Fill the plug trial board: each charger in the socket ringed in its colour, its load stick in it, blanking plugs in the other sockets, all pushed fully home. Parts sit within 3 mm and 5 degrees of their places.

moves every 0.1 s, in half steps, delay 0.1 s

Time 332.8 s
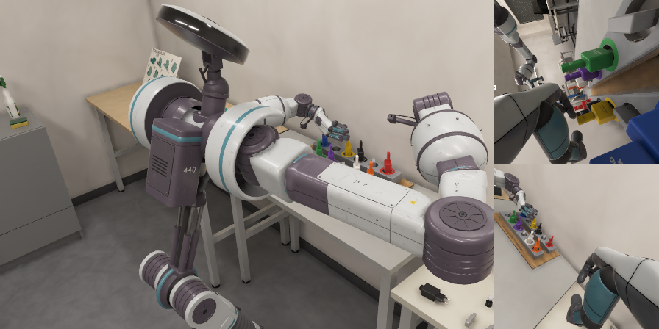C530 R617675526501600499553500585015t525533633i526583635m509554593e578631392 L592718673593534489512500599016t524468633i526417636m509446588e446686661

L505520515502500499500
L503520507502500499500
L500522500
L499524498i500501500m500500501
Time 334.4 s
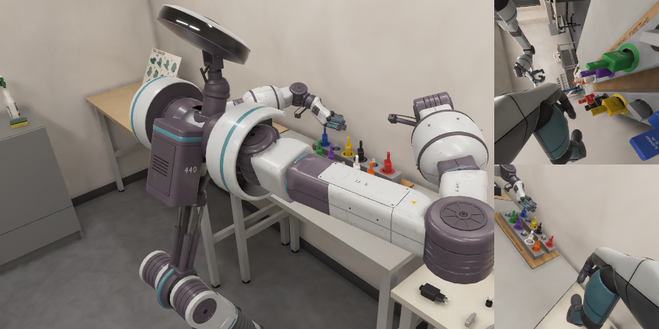C530 R617675527501600499553500585015t525533633i526583635m509554593e578631392 L587707677591542502498499600014t524466633i526418635m509446593e438681665

L408432488495450527500
L411444489492450526500
L415458489490452525500
L419466492487454524500
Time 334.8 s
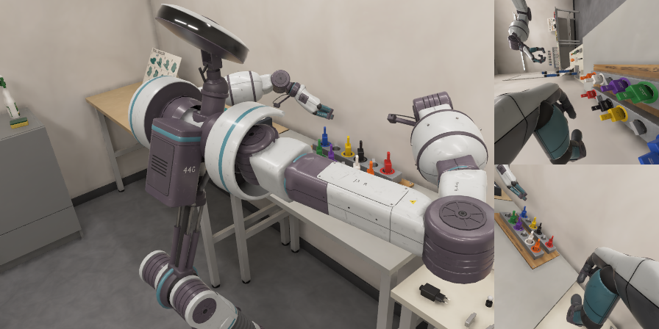C530 R617675527501600499553500585015t525533633i526583635m509554593e578631392 L569694676576557530465499594014t524466633i526417636m509446593e412663672

L420466493484454523500
L415472493482452524500
L413474494480448523500
L410476496477446522500
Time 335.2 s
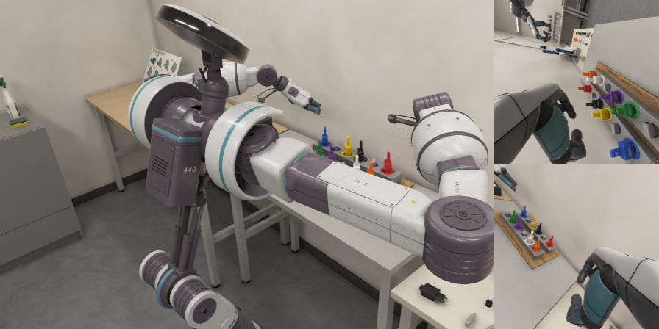C530 R617675526501600499553500585015t525533633i526583635m509554593e578631392 L548688675550573546432499574014t524466633i526417636m509446593e394647672

L410478496476446520500
L411480498474446519500
L411480498472446515500
L409480499470446512500
